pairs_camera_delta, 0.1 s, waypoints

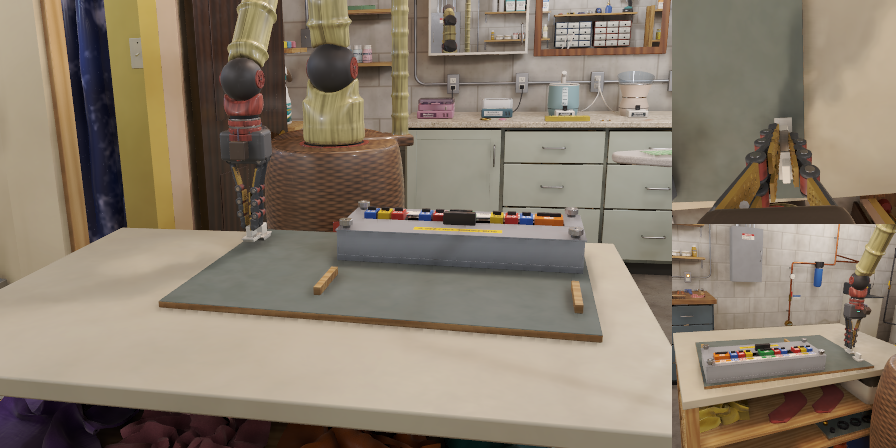R -173 -11 1423, 3 97 25, -96 -4 26, 11. Camera 410, -3 -97 -25

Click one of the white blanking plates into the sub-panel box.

position x=+68 y=-67 z=-28 rotation rx=+0.0 ry=+0.1 rz=-0.3 grip=-11
